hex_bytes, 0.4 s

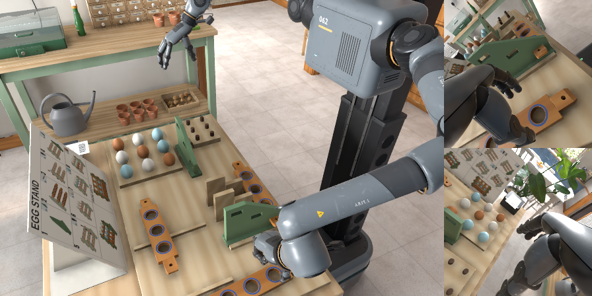R -169 524 1144, 0 100 0, -89 0 -45, 96, tips 17 -13 122, 29 106 123, 6 107 125, -18 107 121. L 110 730 446, -1 100 0, 45 0 -89, 67, tips 16 -5 124, 27 -88 125, 6 -89 125, -13 -40 67. Base. Camera 812, -1 63 77, 100 2 0

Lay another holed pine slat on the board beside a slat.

8008008008008008000008008008008008008008008008008008008008347FB8C98008008004CF800800800800800800800800800800800800800800800
